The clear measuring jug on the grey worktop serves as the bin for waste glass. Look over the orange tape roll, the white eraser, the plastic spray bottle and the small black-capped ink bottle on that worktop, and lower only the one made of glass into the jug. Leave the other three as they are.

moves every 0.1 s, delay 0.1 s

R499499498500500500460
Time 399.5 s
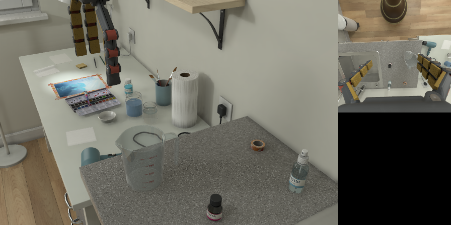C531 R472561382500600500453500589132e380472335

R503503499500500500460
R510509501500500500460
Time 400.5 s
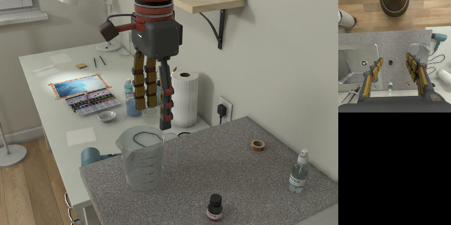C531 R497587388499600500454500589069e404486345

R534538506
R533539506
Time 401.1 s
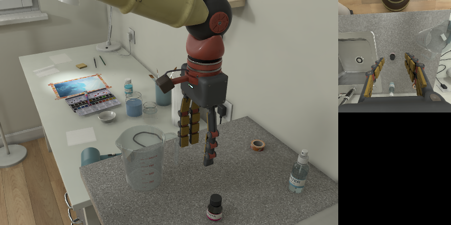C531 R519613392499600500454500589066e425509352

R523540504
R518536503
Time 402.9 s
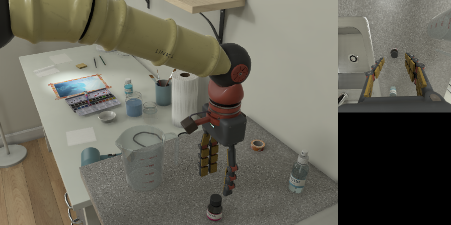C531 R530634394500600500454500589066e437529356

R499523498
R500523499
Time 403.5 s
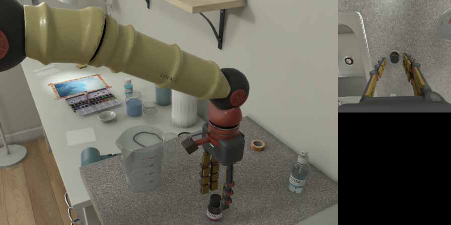C531 R530647394500600500454500589052e439536357

R498503499
R499500499
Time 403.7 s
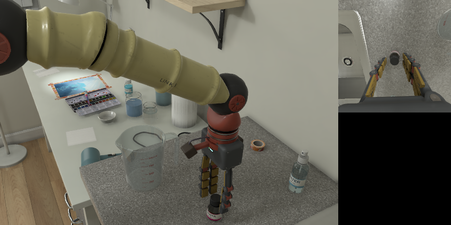C531 R530650394500600500454500589052e440538357

hold
hold
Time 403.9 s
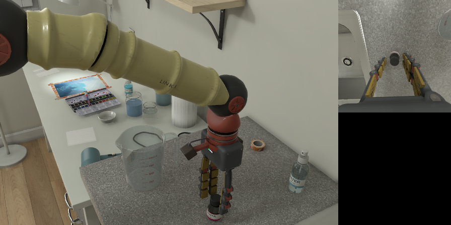C531 R530650394500600500454500589052e440538357

R499498499500500500460
R498498499500500500460
R498498499500500500460
hold
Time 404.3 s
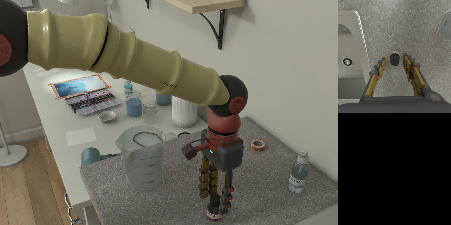C531 R530650394500600500454500589052e440538357

hold
R499498499500500500460
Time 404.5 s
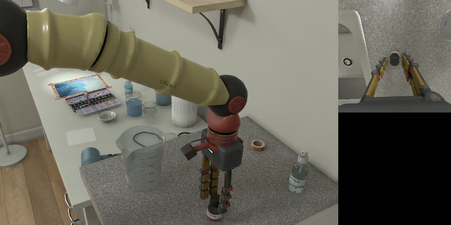C531 R530650394500600500454500589043e440538357

R499498499500500500461
hold
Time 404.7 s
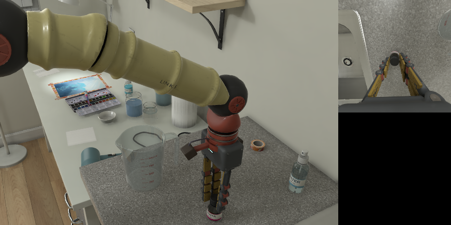C531 R530650394500600500454500589026e440538357

hold
hold
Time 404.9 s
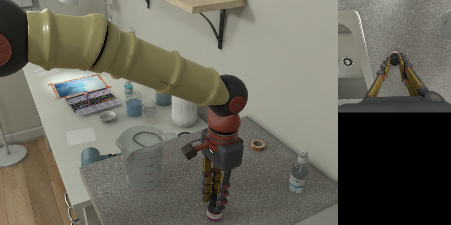C531 R530650394500600500454500589026e440538357

hold
hold
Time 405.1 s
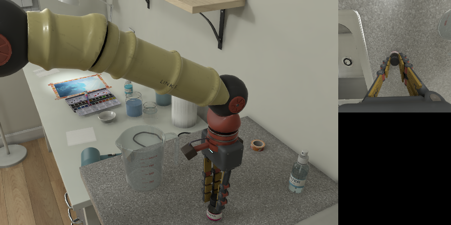C531 R530650394500600500454500589025e440538357

R499497499
R498489499
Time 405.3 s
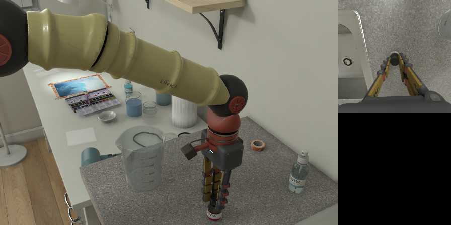C531 R530650394500600500454500589025e440538357

R498479500
R496466501
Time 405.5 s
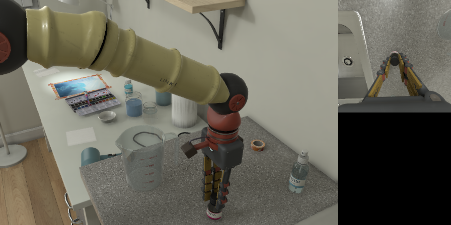C531 R530648394500600500454500589025e440537357

R493458503
R489451507
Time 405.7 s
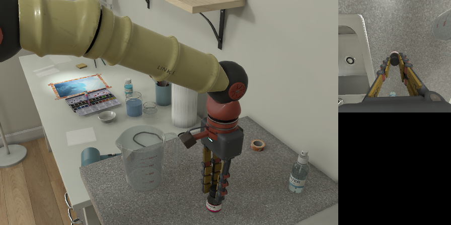C531 R529641395500600500454500589025e438533357

R484450510
R478452515
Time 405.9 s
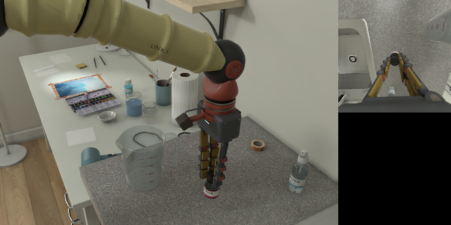C531 R526630396500600500454500589025e435526357

R472456519
R467462523
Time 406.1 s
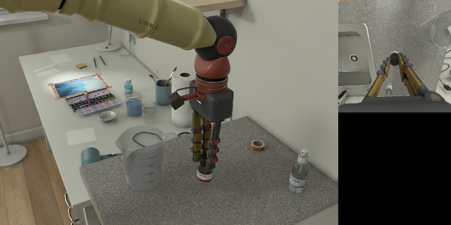C531 R521621400500600500454500589025e431519357

R463467525
R460474527
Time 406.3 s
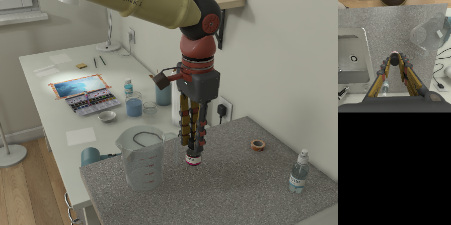C531 R514613405501600500454500589025e425512358

R459479529
R458486530
